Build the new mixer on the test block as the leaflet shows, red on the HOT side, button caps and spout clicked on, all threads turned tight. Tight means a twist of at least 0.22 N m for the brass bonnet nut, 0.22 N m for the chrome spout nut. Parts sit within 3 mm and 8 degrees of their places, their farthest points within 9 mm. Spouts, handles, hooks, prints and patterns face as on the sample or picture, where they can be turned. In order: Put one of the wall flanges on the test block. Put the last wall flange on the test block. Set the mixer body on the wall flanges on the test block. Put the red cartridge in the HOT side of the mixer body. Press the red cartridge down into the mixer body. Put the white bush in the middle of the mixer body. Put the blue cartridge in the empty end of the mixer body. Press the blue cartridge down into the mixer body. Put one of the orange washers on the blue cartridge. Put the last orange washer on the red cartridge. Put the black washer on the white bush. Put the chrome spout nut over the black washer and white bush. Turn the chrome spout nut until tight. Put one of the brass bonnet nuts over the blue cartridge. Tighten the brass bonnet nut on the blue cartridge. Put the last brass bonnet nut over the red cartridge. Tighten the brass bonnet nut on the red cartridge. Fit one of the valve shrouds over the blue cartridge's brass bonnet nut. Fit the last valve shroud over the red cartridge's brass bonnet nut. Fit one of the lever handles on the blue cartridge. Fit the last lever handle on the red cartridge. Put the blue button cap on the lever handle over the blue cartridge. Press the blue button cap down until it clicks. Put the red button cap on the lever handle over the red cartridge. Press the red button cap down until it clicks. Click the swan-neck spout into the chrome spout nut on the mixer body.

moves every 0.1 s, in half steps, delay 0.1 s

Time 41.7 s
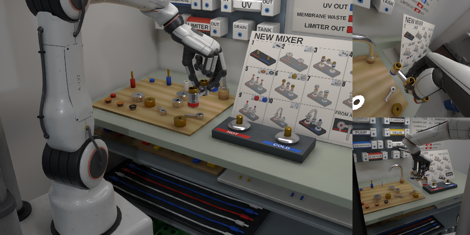C525 R523608540500600498597499476022t522545676i534588678m508589678r486561580l469560572e447523452

R530496471497536499500
R530494471497536499500
R530496471497538499500
R531496473498536501500
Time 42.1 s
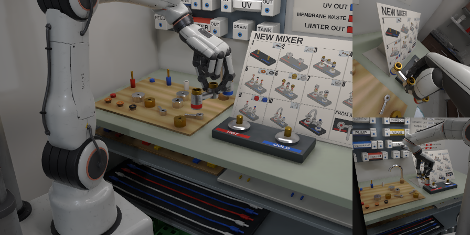C525 R530607534500600498586498450022t522545676i534588678m508589678r486561580l469560572e450524458

R530496474498536501500
R530494471497536499500
R530496471497536499500
R530496471500536500500
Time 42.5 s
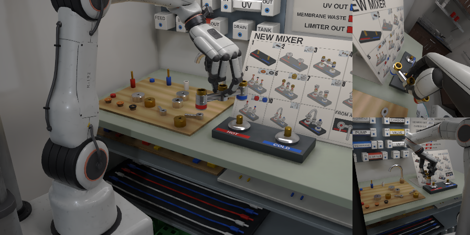C525 R536607528500600497569498428022t522545676i534588678m508589678r486561580l469560572e456526464

R531496473500536500500
R530494474498536501500
R530496474498536501500
R530496471497536499500
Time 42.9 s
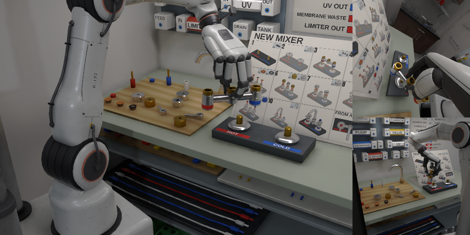C525 R543607523499600497546498411022t522545676i534588678m508589678r486561580l469560572e462529469

R530496471497536499500
R530494474500534500500
R530494474500536500500
R531496473498536501500
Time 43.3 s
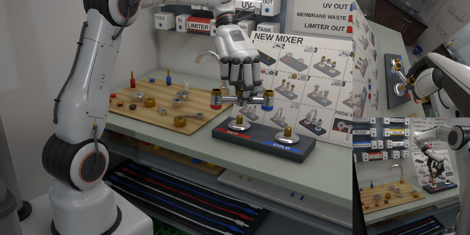C525 R550607517498600497520498402022t522545676i534588678m508589678r486561580l469560572e470533474

R531498473498536501500
R531496473500536500500
R529494472499534498500
R530496474499534498500
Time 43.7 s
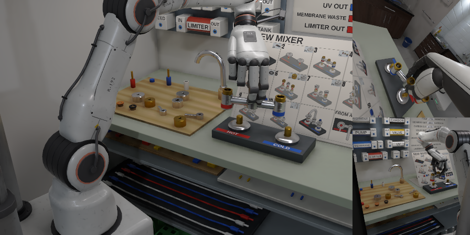C525 R557607512498600497492497400022t522545676i534588678m508589678r486561580l469560572e479538477

R529496477500532500500
R525496479500528500500
R516496483500520500500
R508496489500512500500
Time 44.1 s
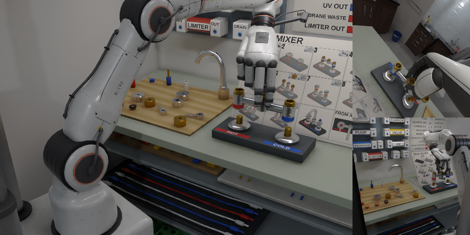C525 R562607508497600498471497404022t522545676i534588678m508589678r486561580l469560572e487543478

R502496495
Rt502532488i497482494m500483493
hold
hold
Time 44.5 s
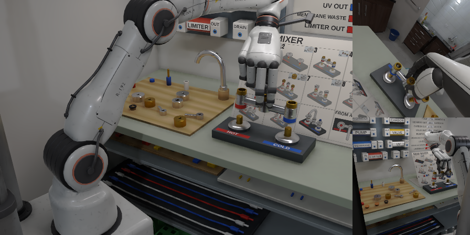C525 R563607507497600498469497405022t521545676i534588678m509589678r486561580l469560572e488543479

hold
hold
R496496497
hold
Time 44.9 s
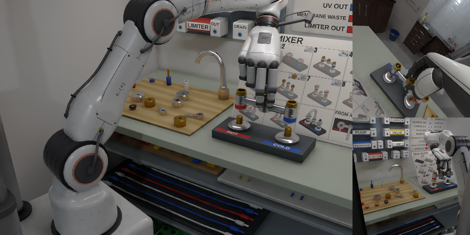C525 R563607507497600498470497405022t521545676i534588678m509589678r486561580l469560572e488543478

hold
R497496499
hold
hold
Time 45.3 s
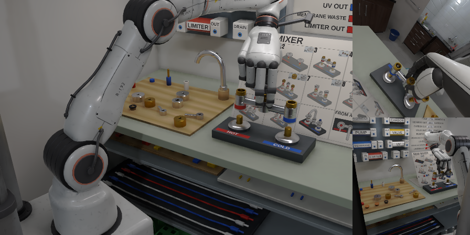C525 R562608507497600498470497405022t521545676i534588678m509589678r486561580l469560572e487543478

R498496496500502500500
hold
hold
R499494498
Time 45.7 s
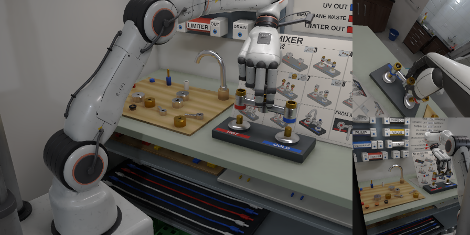C525 R562608507497600498469497405022t521545676i534588678m509589678r486561580l469560572e488543478

hold
hold
R496504497499500498500
R495512498498500496500
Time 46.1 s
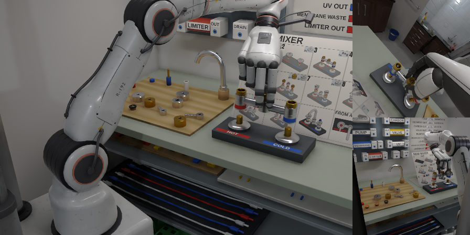C525 R562608507498600497469497405022t521545676i534588678m509589678r486561580l469560572e488543479

R495518498498500496500
R496518497
R498516496
R499516498
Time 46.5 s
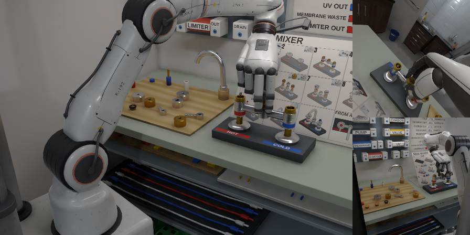C525 R562613507499600496469496405022t521545676i534588678m509589678r486561580l469560572e487543479

R497520499
R496524497
R498516496
R498508496
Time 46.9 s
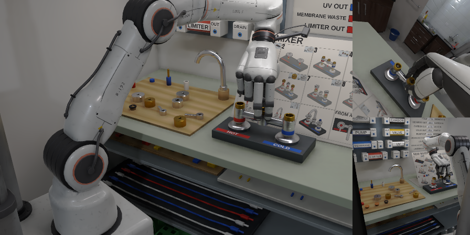C525 R562618507499600496469496405022t521545676i534588678m509589678r486561580l469560572e487543479

R498502496t504532489i496482494m500483492
R498500496
hold
hold
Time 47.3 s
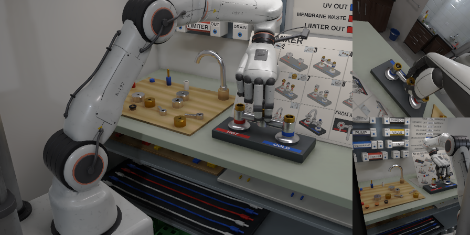C525 R562619507500600497469497405022t521544677i534587678m509588678r486561580l469560572e487543479

R499504498t502517495i498491497m499492496
Rt500501500i500501500m500500501
Rt500499500m500501500
Rt500499500i500502500m501502500
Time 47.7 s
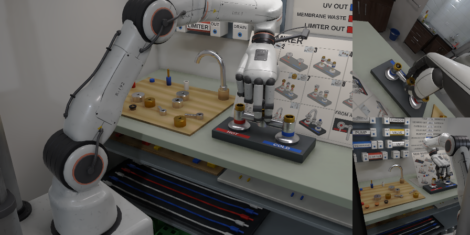C525 R562619507500600497469497405025t521543677i534589678m509590678r486561580l469560572e487543479

R499502498t500499500i500502500m500502500
R499498498t500498500i500502500m500502500
R499488498t501492500i500508500m500508500r500497504l501497503
R497474499t501490500i500509500m500510500r500496505l500498504
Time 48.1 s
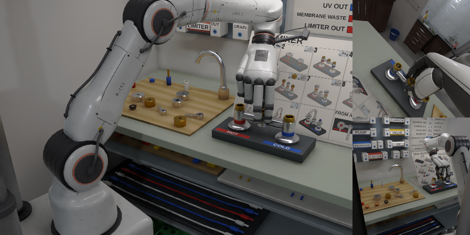C525 R562619507499600496469496405032t521539677i534593678m509593678r486560580l469559573e487543479

R494462501500496500500t500493500i500507500m500506500r500497509l501497508
R490458507500492500500t500504500i500496500m500496500r500499511l501498510
R476466519499482498500t500513498i499495499m500495499r500500508l501499507
R462478530499472498500t500505500i500499500m500498500r500500505l501500504
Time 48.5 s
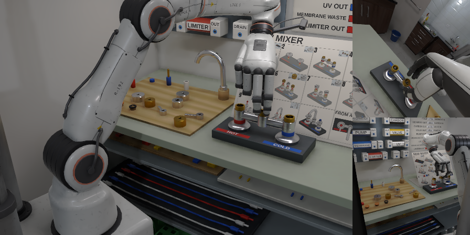C525 R560611509500600496476497403036t521538677i534595678m509596678r486557592l470555584e484541478

R452490538500466500500t500502500i500499500m500499500
R452496538498462501500t501511497i499494499m500494498r500500498l501500498
R452498538500462500500t500499500i500499500m500498500r499500500l500499500
R453498539500464500500t500504499i500498500m500498500r500500499l500499500
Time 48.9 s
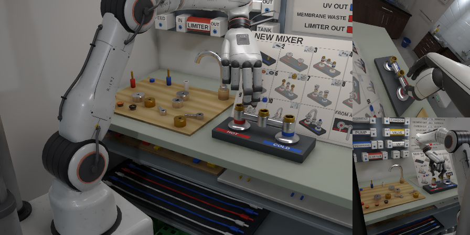C525 R549610518501600496503496400023t522547675i533591677m509592677r486557592l470556583e473535477

R452496538500464500500t499493502i501502501m500501501r500500501l500500501
R452498538500464500500r500500501
R452498538502464499500
R454498538503464501500
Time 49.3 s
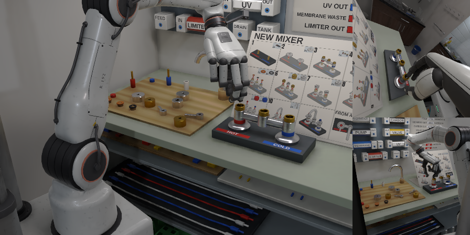C525 R539610527502600496531495405031t521541677i534593678m509593677r486557594l470555584e464531475

R454496538501464502500
R454496538500464500500
R454498538500464500500
R456498538503466501500
